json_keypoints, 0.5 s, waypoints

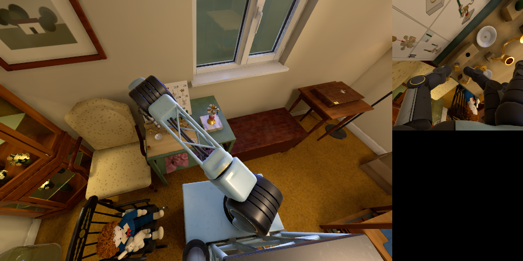R 776 465 881, -2 -2 -100, -63 -78 3, 27, tips 0 -26 176, 30 124 157, 0 24 178, -30 119 162. Base. Head -7 54. Camera 12 194 1740, 58 -7 -81, -13 -99 0
{"arm": {"points": [778.1, 468.0, 1001.1, 790.3, 483.4, 880.4, 761.0, 447.2, 881.8], "thumb": [0.0, -26.1, 175.9], "index": [30.3, 124.4, 157.1], "middle": [0.0, 23.8, 178.0], "ring": [-30.3, 118.9, 162.0]}, "base": [0.0, 0.0, 0.000], "head": [-0.128, 0.951]}

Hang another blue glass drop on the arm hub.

{"arm": {"points": [777.4, 467.5, 989.1, 783.1, 474.6, 868.8, 767.4, 455.2, 869.5], "thumb": [0.0, -16.8, 174.8], "index": [30.3, 122.6, 158.4], "middle": [0.0, 13.9, 176.1], "ring": [-30.3, 123.2, 157.7]}}
